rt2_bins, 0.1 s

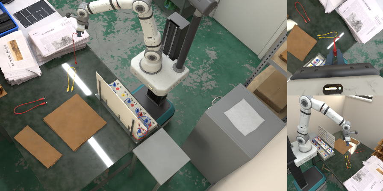R 349 -416 428, 16 -15 -98, -70 -72 0, 11. Base. Camera 1048 675 1888, -41 -28 -87, -70 70 10

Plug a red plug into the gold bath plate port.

0 122 125 124 127 128 127 255 128 128 128
